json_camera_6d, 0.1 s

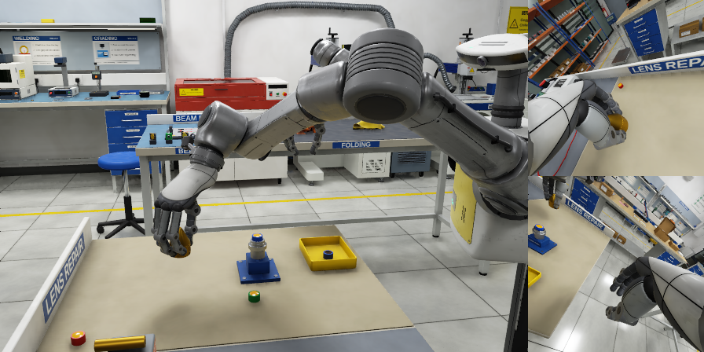R 106 -70 1210, 0 96 28, -100 2 -6, 30, tips 15 28 134, 25 74 135, 7 74 135, -11 75 131. L -157 123 852, -1 96 29, 57 -23 79, 29, tips 15 -29 134, 25 -72 135, 6 -76 136, -11 -69 131. Camera 1282, 0 -96 -28
{"right": {"position": [0.106, -0.070, 1.210], "rotation": [0.063, 0.279, -0.958, -0.998, 0.019, -0.060], "gripper": 0.030, "thumb": [0.015, 0.028, 0.134], "index": [0.025, 0.074, 0.135], "middle": [0.007, 0.074, 0.135], "ring": [-0.011, 0.075, 0.131]}, "left": {"position": [-0.157, 0.123, 0.852], "rotation": [-0.819, -0.169, 0.549, 0.574, -0.232, 0.785], "gripper": 0.029, "thumb": [0.015, -0.029, 0.134], "index": [0.025, -0.072, 0.135], "middle": [0.006, -0.076, 0.136], "ring": [-0.011, -0.069, 0.131]}}

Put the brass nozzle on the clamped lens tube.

{"right": {"position": [0.106, -0.070, 1.210], "rotation": [0.063, 0.278, -0.958, -0.998, 0.019, -0.060], "gripper": 0.030, "thumb": [0.015, 0.028, 0.134], "index": [0.025, 0.074, 0.135], "middle": [0.007, 0.074, 0.135], "ring": [-0.011, 0.075, 0.131]}, "left": {"position": [-0.115, 0.093, 0.870], "rotation": [-0.960, -0.077, 0.270, 0.281, -0.269, 0.921], "gripper": 0.014, "thumb": [0.018, -0.059, 0.123], "index": [0.023, -0.056, 0.130], "middle": [0.006, -0.064, 0.132], "ring": [-0.011, -0.069, 0.131]}}
